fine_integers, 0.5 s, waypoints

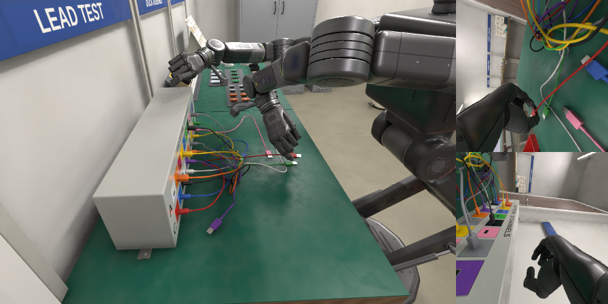R 728 -100 194, 84 34 -42, -17 91 38, 6, tips 17 32 106, 18 62 108, 6 43 74, -10 40 66, -21 39 59. L 377 70 40, -58 9 -81, -15 -99 0, 2, tips 16 -36 124, 18 -60 126, 7 -45 63, -10 -43 56, -22 -41 51. Base. Camera 572 623 431, -2 -83 -56, -100 4 -2
72778,-10018,19351,491,20440,5108,632,1724,3151,10643,1781,6234,10780,603,4332,7394,-960,4024,6617,-2140,3871,5927,37686,6974,4039,-29290,2246,9605,192,1582,-3559,12387,1807,-6000,12552,673,-4502,6255,-990,-4313,5556,-2151,-4137,5074,0,0,0

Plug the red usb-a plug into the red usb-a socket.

72767,-10003,19354,496,20447,5122,609,1738,3093,10651,1794,6249,10751,572,4330,7350,-962,4028,6631,-2091,3881,5889,43368,10638,9915,-26114,9939,8463,0,2096,-6165,11283,2054,-3394,11322,675,-4505,6246,-1004,-4349,5529,-2083,-4121,5084,0,4,0
